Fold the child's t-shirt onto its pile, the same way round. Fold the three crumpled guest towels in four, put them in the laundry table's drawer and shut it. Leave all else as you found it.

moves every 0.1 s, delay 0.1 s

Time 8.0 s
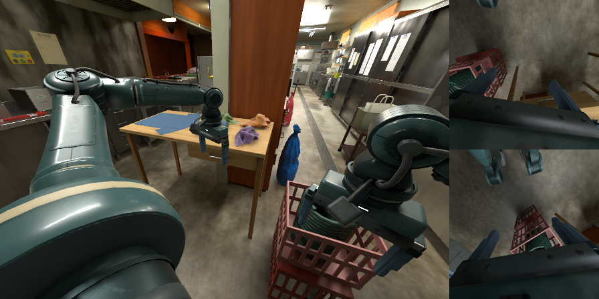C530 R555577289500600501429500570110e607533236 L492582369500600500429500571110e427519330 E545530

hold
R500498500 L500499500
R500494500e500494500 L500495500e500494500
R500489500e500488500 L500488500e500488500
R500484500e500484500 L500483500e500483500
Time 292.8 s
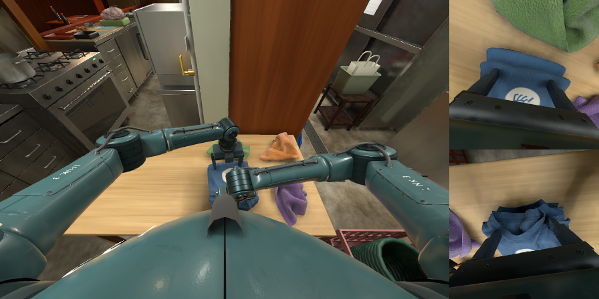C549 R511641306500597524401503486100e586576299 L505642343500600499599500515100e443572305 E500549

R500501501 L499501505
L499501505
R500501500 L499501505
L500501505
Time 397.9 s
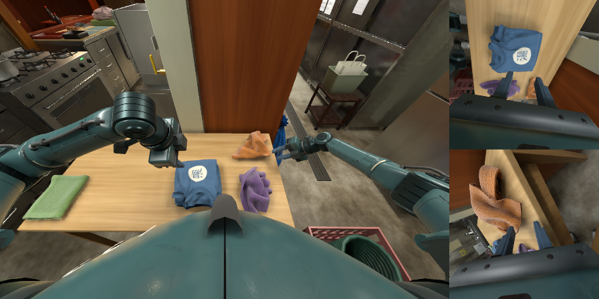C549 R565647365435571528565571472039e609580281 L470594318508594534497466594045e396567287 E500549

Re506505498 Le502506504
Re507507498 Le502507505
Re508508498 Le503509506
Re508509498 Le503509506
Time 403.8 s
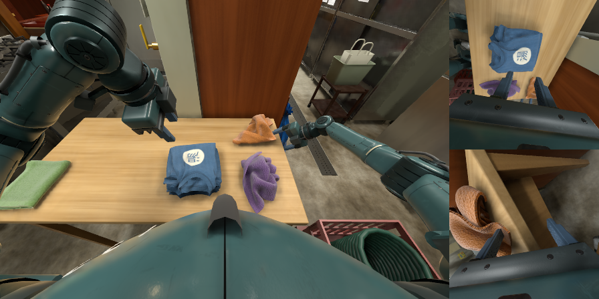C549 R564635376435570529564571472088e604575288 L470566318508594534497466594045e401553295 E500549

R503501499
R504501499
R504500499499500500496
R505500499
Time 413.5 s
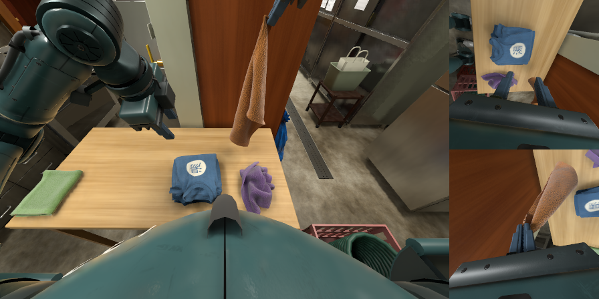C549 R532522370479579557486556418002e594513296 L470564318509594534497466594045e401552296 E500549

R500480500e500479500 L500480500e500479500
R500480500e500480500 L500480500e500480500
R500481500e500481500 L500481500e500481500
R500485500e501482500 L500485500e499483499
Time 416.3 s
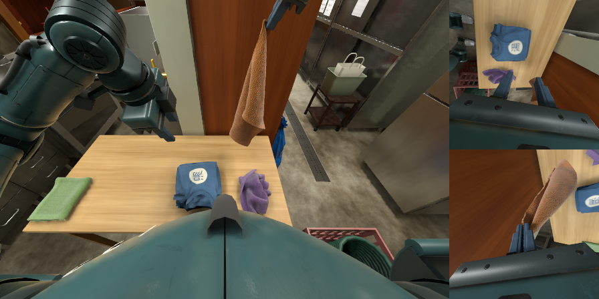C549 R532523370478579557486556418002e595514296 L470566318509594534497466594045e401553295 E500549

hold
hold
hold
hold
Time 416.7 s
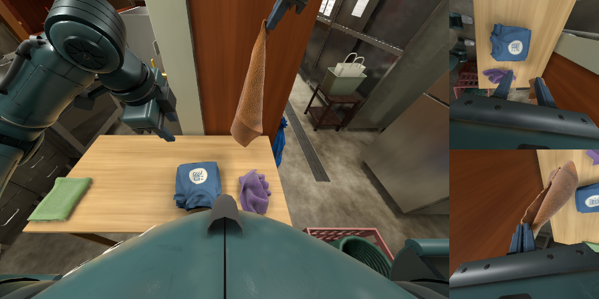C549 R532523370478579557486556418002e595514296 L470566318509594534497466594045e401553295 E500549

hold
hold
hold
hold
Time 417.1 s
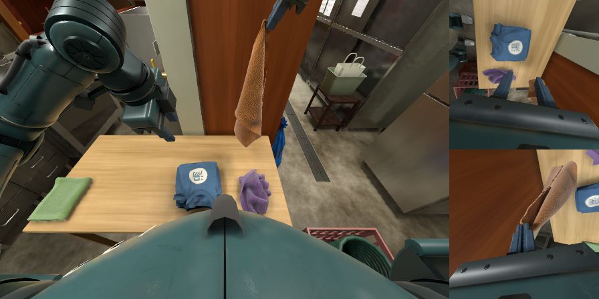C549 R532523370478579557486556418002e595514296 L470566318508594534497466594045e401553295 E500549

hold
L502502504500500496500
L503504509500500493500e490502492
L503505512500500491500e486499489
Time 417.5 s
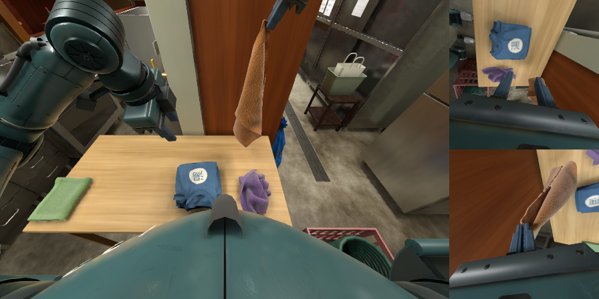C549 R532523370478579557486556418002e595514296 L470567320513593534495466594045e399554294 E500549

L504506512500500489500e485500487
L505507513499500487500e486506486
L506507515499499486500e489511487
L507508516500499486500
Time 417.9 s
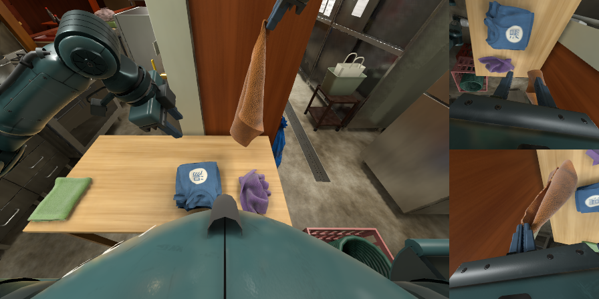C549 R532523370478579557486556418002e595514296 L473570326530589534488468594045e393557288 E500549

L507508517500500485500
L507508518500500484500
L507509519500500483503
L507509519500500483500
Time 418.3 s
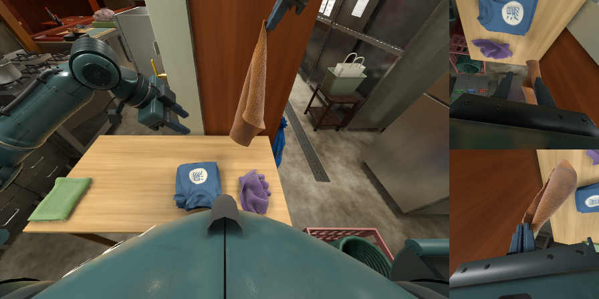C549 R532524370478579557486556418002e595514296 L476574334551579534481472594048e390564282 E500549

L507509520500499483500
L508509520500499483500
L508509520500500483500
L508509520500500483500
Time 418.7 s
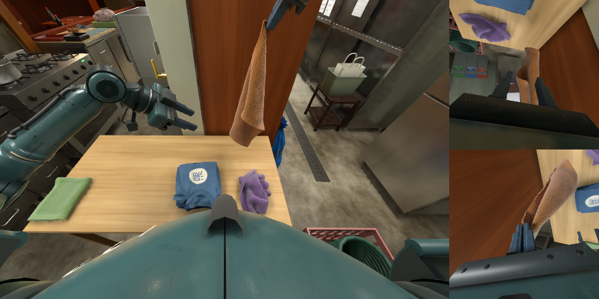C549 R532524370478579557486556418002e595514296 L479578343569564534474479594048e390572278 E500549

L507509520500499483500
L507509519500499483500
L507508519500500483500
L507508519500500484500
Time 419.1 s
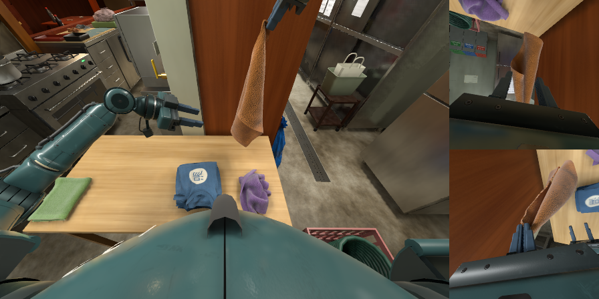C549 R532523370478579557486556418002e595514296 L482582352583544534469486594048e394581276 E500549

L507509517500499485500
L506508516500499486500
L506507516499499486500
L506507515499500487500
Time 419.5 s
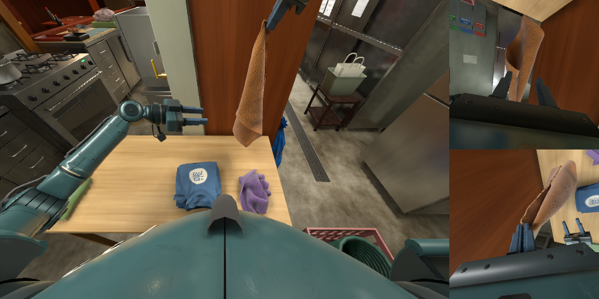C549 R532523370479579557486556418002e595514296 L485586359591524534466494594048e402590276 E500549

L505506513500500489500
L504505511500499491500
L504504509500499492500
L502502506500500495500
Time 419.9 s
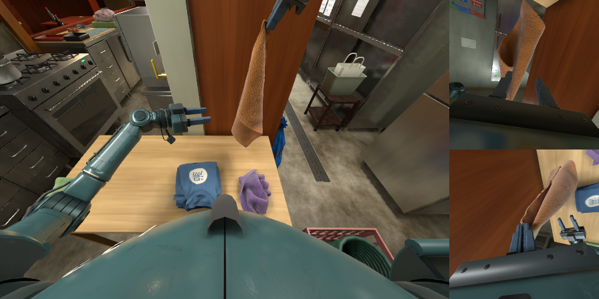C549 R532523370478579557486556418002e595514296 L487588365593510535465499594048e410596276 E500549

L501501502
hold
hold
hold
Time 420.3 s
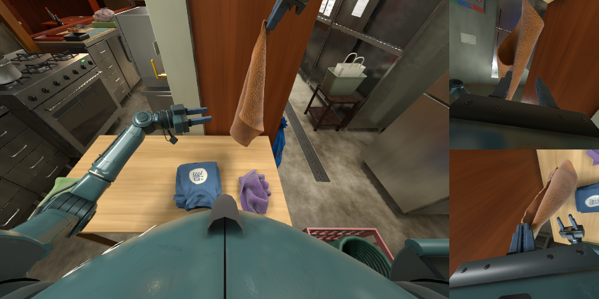C549 R532523370478579557486556418002e595514296 L487588365593509535465500594048e411596276 E500549

R500498498500497500500 L499499498
R499497496500492501500 L498498496
R499496494500489501500 L498498494
R499495493500488500500 L498498493
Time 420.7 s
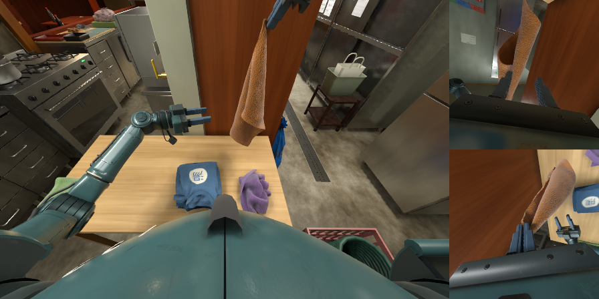C549 R531522369472579555494556417002e597515296 L486588364593509535465500594048e409596275 E500549

R499494492500487500500 L498498492
R499493492499485500500 L497498491e491499494
R499493492499484500500 L497497491e491498494
R498493491500483500500 L497497491e493499493
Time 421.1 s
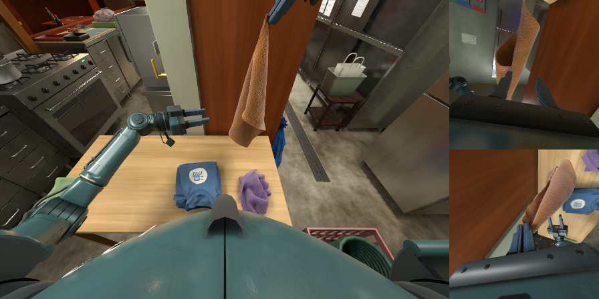C549 R531520365461579547513555417002e598516296 L485587360593509535465500594048e406596273 E500549

R498493491500483501500 L497497491e493500493
R499493491500483501500 L497497491
R499493491500483500500 L497497491
R498493491500483500500 L497497491
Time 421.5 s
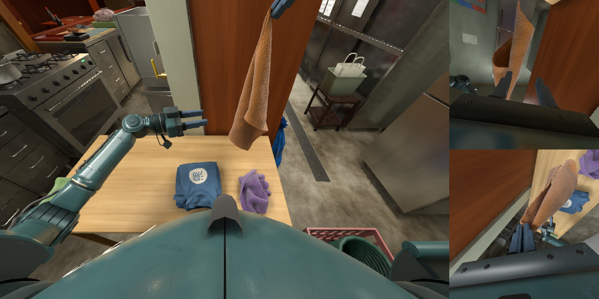C549 R530516361450579535533555424002e598517296 L484585356593509535465500594048e403596269 E500549

R498494491500484500500 L497498491
R499494491500485500500 L497498492
R499494492500486500500 L498497492
R499494493500487500500 L498498493
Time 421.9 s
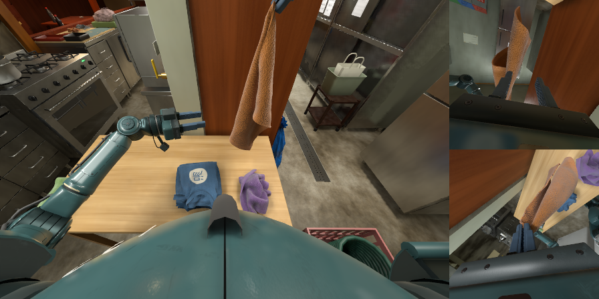C549 R530514357443579523550556434002e596518298 L483584352593509535465500594048e401596267 E500549

R499496494500488500500 L498498494
R499496495500491500500 L498498495
R500498497500495500500 L499499497500500499500
R500499499
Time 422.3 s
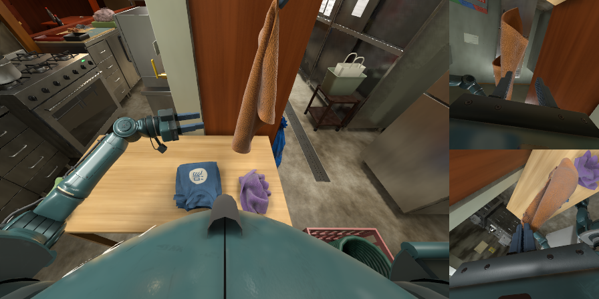C549 R530512355440579515558556441002e594517299 L482583350593509535465500594048e399596265 E500549

hold
hold
hold
B500502500
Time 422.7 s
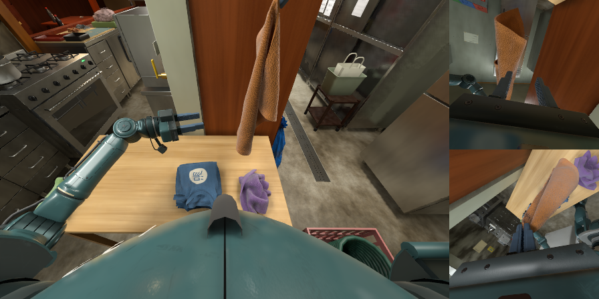C549 R529512355440579515559556441002e593517299 L482583350593508535465500594048e399596265 E500549

B499505500
B498508500
B498511500
B498514500
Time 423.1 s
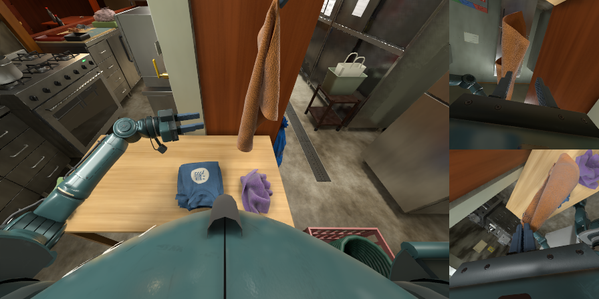C549 R529512355440579515558556441002e593517299 L482583350593508535465500594048e399596265 E500549

B498517500
B497519500
B496521500
B496523500
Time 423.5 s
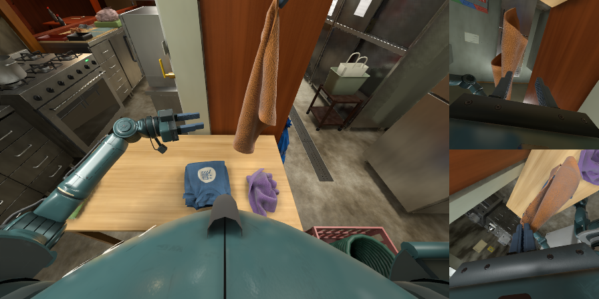C549 R529512355440579515558556441002e593517299 L482583350593508535465500594048e399596265 E500549

B496525500
B495527500
B495530500
B495532500
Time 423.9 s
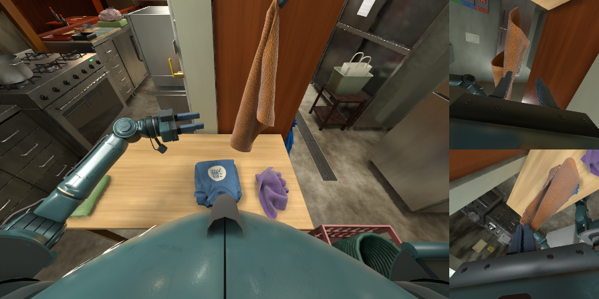C549 R529512355440579515558556441002e593517299 L482583350593508535465500594048e399596265 E500549

B495533500
B494534500
B494536500
B494537500
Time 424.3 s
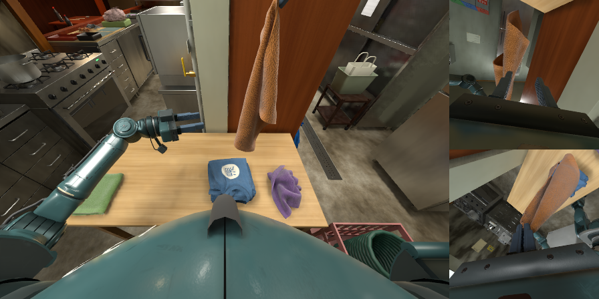C549 R529512355440579515558556441002e593517299 L482583350593508535465500594048e399596265 E500549

B494537500
B494538500
B494539500
B493539500
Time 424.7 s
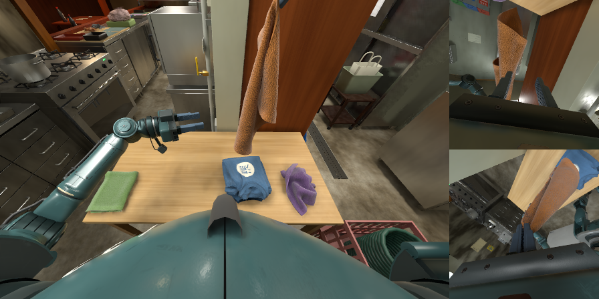C549 R529512355440579515558556441002e593517299 L482583350593508535465500594048e399596265 E500549

B493539500
B494538500
B494538500
B494538500
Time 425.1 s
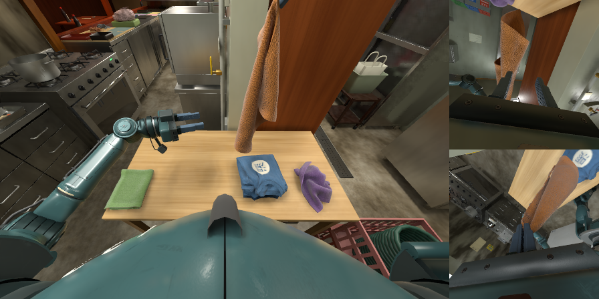C549 R529512355440579515558556441002e593517299 L482583350593508535465500594048e399596265 E500549

B494537500
B494536499
B494535499
B494533500
